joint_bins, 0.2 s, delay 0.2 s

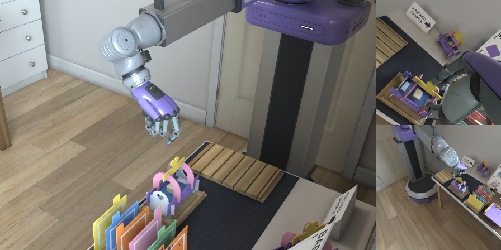R joints 7 82 244 35 -91 -106, 739 24 905, 1 -1 -100, -11 99 -1, 30, tips 15 25 122, 24 70 123, 7 70 123, -8 31 78, -18 32 70. Torso joints 705. Camera 1427 553 1494, -70 -47 -54, -58 81 5

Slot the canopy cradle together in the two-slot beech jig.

129 128 128 128 127 127 114 128 128 128 128 128 128 128 128 128 128 128 128 128 128 128 128
